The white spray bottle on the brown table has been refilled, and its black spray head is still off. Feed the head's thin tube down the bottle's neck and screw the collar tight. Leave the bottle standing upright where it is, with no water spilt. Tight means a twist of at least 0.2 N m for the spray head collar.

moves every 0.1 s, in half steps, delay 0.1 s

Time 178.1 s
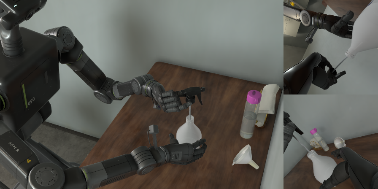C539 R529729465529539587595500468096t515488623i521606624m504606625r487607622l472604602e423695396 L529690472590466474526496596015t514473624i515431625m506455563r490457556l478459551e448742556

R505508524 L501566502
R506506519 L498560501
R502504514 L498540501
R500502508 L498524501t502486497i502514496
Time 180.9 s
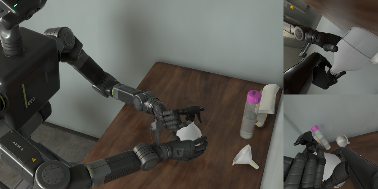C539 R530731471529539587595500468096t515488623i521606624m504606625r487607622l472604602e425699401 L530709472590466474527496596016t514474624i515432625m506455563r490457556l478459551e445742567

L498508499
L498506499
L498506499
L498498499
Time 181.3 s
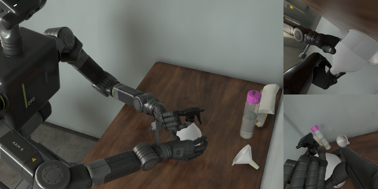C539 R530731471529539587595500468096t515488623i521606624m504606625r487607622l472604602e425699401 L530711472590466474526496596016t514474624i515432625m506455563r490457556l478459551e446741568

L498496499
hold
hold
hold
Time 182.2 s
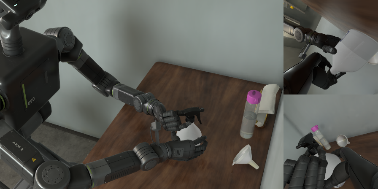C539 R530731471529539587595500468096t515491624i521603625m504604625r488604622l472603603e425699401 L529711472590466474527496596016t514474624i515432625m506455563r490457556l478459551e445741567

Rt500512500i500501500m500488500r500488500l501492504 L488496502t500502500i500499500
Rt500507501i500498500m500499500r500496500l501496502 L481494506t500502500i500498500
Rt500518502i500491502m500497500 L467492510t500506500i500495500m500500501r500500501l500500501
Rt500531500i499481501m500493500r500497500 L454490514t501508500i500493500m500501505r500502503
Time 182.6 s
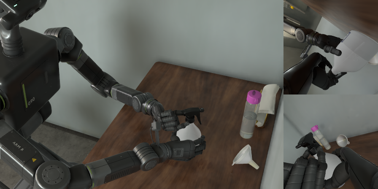C539 R530731471529539587595500468084t516498624i521598625m504595625r487592622l473592608e425699401 L527711472590466474527496596020t514477624i515430625m506455563r490457556l478459551e443742568

Rt501535499m500491500r500496500 L448490513m500500506r500503504l501502505
Rt501535498i499482501m500490500l500499500 L450490513m500500506r500503504l501501503
Ri500482501r501495500 L461492509m500500506r500501506l501503504
L473494508i500499500m500501505l501502503
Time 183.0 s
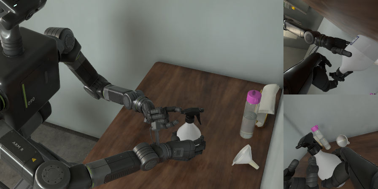C539 R530731471529539587595500468080t515500625i521595625m504595625r487593621l473592608e425699401 L518709475590466474527496596030t515484624i515423625m506455569r490460560l478460555e434746569

hold
L494498500r500500502
Lm500500501l500499501
hold
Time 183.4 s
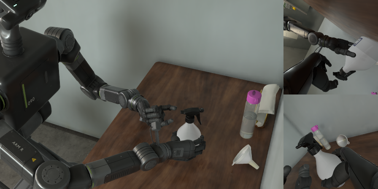C539 R530731471529539587595500468080t515500625i521595625m504595625r488592621l473592608e425699401 L515709476590466474527496596031t515485624i515422625m506456573r490460565l479462558e431747569

Ll500499501
Lt500501500i500498501m500500501
Lt500507501i501492501m500499511r500501505l500500501
Lt500516501i503482501m498486535r499497527l501503514
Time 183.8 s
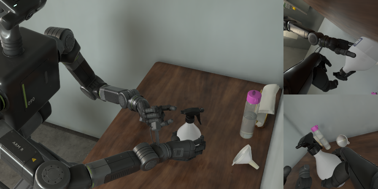C539 R530731471529539587595500468080t515500625i521595625m504595625r488592621l473592608e425699401 L515709476590466474527496596031t515485624i515421625m506456574r490460566l479461559e431747569

Lt500523500i505480500m498463547r498471551l499491538
Lt500521498i505482498m498443538r498445550l494458547
Li503490498m500457517r498437527l492437530
Lm500475502r500464506l494448507
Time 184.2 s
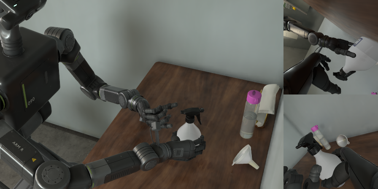C539 R530731471529539587595500468080t515500625i521595625m504595625r488592621l473592608e425699401 L515709476590466474527496596081t515507624i519399626m504423623r488436617l478452598e431747569

Lm500488499r500483498l499474494
Lr500493499l500490495
Ll500494497
Ll500498499
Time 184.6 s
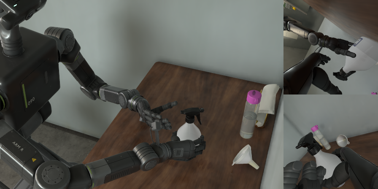C539 R530731471529539587595500468080t515500625i521595625m504595625r488592621l473592608e425699401 L515709476590466474527496596096t515512623i521395624m504395626r488396622l472400604e431747569

L498496501501500502500t500492501i500504501m500504500r500503500l500507504
L498492499503498510500t500486501i500509501m500509500r500509500
L497484497504494520500t500485501i500512501m500511500r500511500
L498474494504488534500t500487500i501512500m500511500r500510499l501507503e467526395
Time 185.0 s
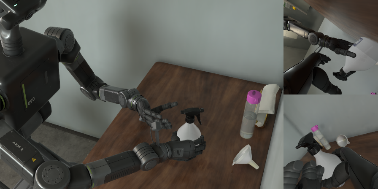C539 R530731471529539587595500468080t515500625i521595625m504595625r488592621l473592608e425699401 L515708476591469474526496596091t515505624i520399625m504398626r488398622l472402606e430747567

L501466496506484548500t500487500i501511500m500512500r500511500l501511503e489516380
L503460497507482558500t500487500i500511500m500512500r500511500l500511502e533496388
L503460497509482564500t500492500i500511500m500512500r500512500l500511501e580474411
L505460496509480566500t500495500i500505500m500510500r500511500l500504500e617454430
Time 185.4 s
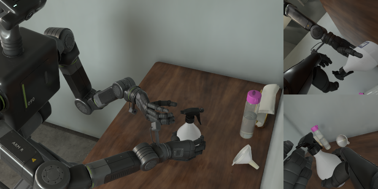C539 R530731471529539587595500468080t515500625i521595625m504595625r488592621l473592608e425699401 L515704475598499482518499598060t515488624i521414626m504413626r488412622l473414609e429750546

L505460496507478565500i500505500m500505500r500505500l500504500e634434445
L507462496504476563500t500499500i500501500m500500499r500504500e633420456
L509464495498472563500t500490499i500507499m500502499e621410464
Rt500533498m501490500r500494501 L513468494487462562500t500499500i500502500m500502500e603408474
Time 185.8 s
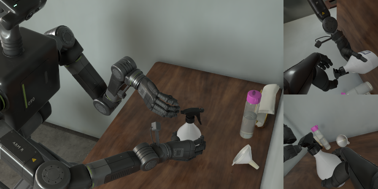C539 R530731471529539587595500468080t515500625i521594625m504595625r488592621l473592608e425699401 L517698475590543497503499600047t515484624i521422626m504422625r488421622l472420609e454738534

L517472493478452561500t500492499i500506499m500504500e587412483
L521476492473444556500t500504500i500499500m500501500e569416488
Rr500496500 L522478491470438555500e560420491
L525478493468436553500e553420495
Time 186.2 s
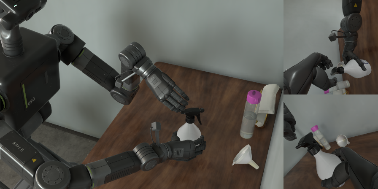C539 R530731471529539587595500468080t515500625i521594626m504595625r487592622l473592608e425699401 L520694474562577514470506595037t515478624i521427625m504425625r488423622l472421609e472720530

L525480494468434553500e546422501
L524480495469434549500i500499500e537426506
L522484496470430540500e532432509
L518490497474424526500e521448502
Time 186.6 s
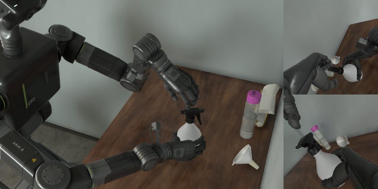C539 R530731471529539587595500468080t515500625i521594626m504595625r487592622l473592608e425699401 L524691473522596515428505569043t515482624i521424625m504424625r488423622l472421609e482704530

L513494496481418514500e523444506
L508494493487414506500e531410526
L509498495492412500500e534372538
L510500499493410498500e523354520
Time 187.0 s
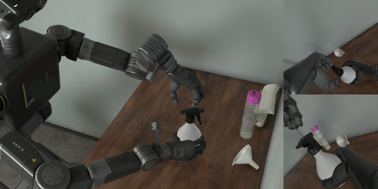C539 R530731471529539587595500468080t515500625i521594626m504595625r487592622l473592608e425699401 L526690471502600508402501520044t515482624i521424625m504424625r488423622l472421609e487690533

L510504499493408498500e505358496
L510502499493408498500e490372465
L508502498493408498500e477394444
L506504498495410497500e469420430
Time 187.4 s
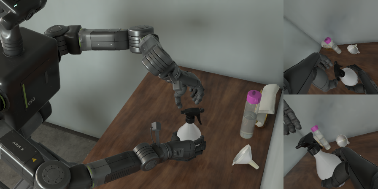C539 R530731471529539587595500468080t515500625i521594626m504595625r487592622l473592608e425699401 L529691471500600504410502457044t515482624i521424625m504424625r488423622l472421609e489662533

L506512498495416497500e466446427
L504524499498428499500e468474428
L502536499498444499500e478500440
L498544501498464501500e489516462
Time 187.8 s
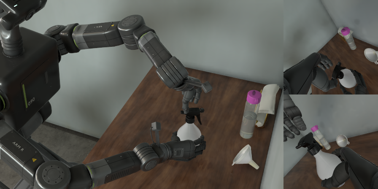C539 R530731471529539587595500468080t515500625i521594626m504595625r487592622l473592608e425699401 L530694470500600501450501414044t515482624i521424625m504424625r488423622l472421609e483650519

L496546501500482500500e496522480
L497544503
Ri499482501r501495500 L496538501500500500500
L498526501
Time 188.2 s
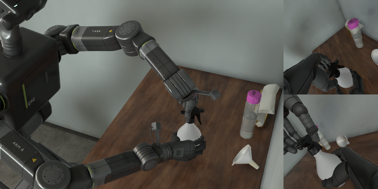C539 R530731471529539587595500468080t515500625i521594626m504595625r487592622l473592608e425699401 L530703470500600500465500406044t515482624i521424625m504424625r488423622l472421609e482653515

L498516501
hold
hold
hold
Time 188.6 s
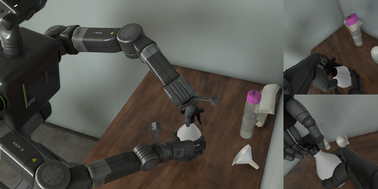C539 R530731471529539587595500468080t515500625i521594626m504595625r488592622l473592608e425699401 L530708470500600500465500406044t515482624i521424625m504424625r488423622l472421609e483655515

hold
hold
L497498503
hold
L499498502
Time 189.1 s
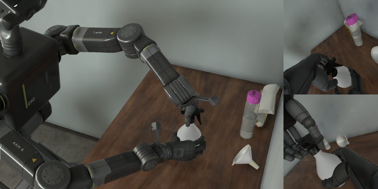C539 R530731471529539587595500468080t515500625i521594626m504595625r488592622l473592608e425699401 L530708470500600500465500406044t515482624i521424625m504424625r488423622l472421609e483655515

hold
hold
Lt500499500r500501500
L496498501500502500500t500496500i500504500m500504500r500505500l500504500
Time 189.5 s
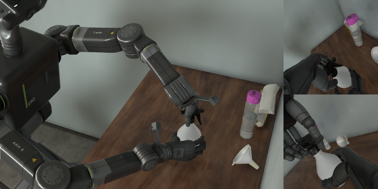C539 R530731471529539587595500468080t515500625i521594626m504595625r488592622l473592608e425699401 L530708471500600500465500406044t515482624i521424625m504424625r488423622l472421609e483655515

L496498501500504500500
L499496502500504500500t500496500i500504500m500504500r500505500l500504500
L499496502500504500500t500497500i500504500m500504500r500505500l500504500
L499498502499504498500t500497500i500504500m500504500r500505500l500504500
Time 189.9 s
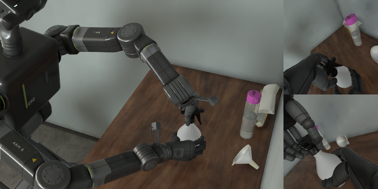C539 R530731471529539587595500468080t515500625i521594626m504595625r488592622l473592608e425699401 L530708471500600500463500407035t515478624i521428625m504428625r488429622l472425609e483655516

L498498501499504498500t500497500i500504500m500504500r500505500l500505500
L496498501500508500500t500497500i500499500m500504500r500505500l500505500
L496498499500524500500t500497500m500504500r500505500l500505500
L496498501500544500500t500497500m500504500r500505500l500505500
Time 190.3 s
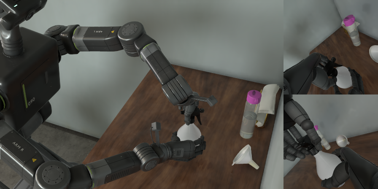C539 R530731471529539587595500468080t515500625i521594626m504595625r488592622l473592608e425699401 L530708471500600500458500409029t516475624i521430625m504433625r488435622l472431609e484655517

L499498502500570500500t500495499i500504500m500501500r500501500l500502500e515476564
L499498502500590500500t501482495i499511498m500504498r500499500
L499498502500604500500t502470489i499517496m501507497
L496498501498606501500t502466486i499519494m501510496e513490598
